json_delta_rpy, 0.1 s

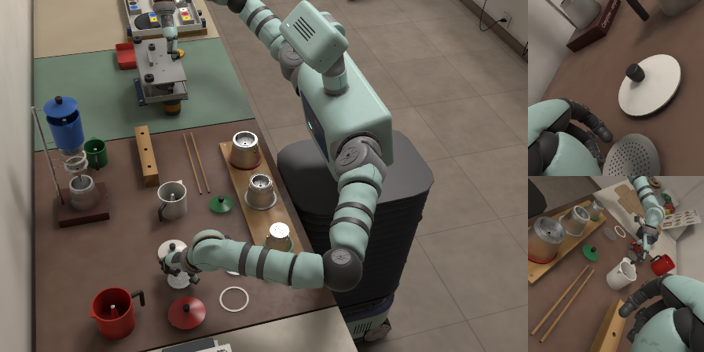R 468 -334 257, 0 0 -100, 10 100 0, 40, tips 13 4 97, 13 75 97, 6 37 62. L 578 280 12, 0 0 -100, -76 65 0, 36, tips 13 -6 94, 13 -73 95, 5 -37 63. Base. Camera 655 1101 1177, -23 -67 -70, -96 28 4

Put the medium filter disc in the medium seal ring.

{"left": {"position": {"x": 0.0, "y": 0.0, "z": -2.0}}}
